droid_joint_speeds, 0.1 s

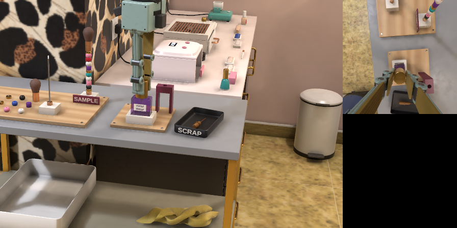R joints 46 54 78 0 49 146, 679 -671 924, 0 0 -100, -21 -98 0, 33. Torso joints 160. Camera 340 844 1424, 15 -92 -35, -98 -18 4

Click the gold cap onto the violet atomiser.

[0.00, 0.00, 0.00, 0.00, 0.00, 0.00, 0.86, 0.000]
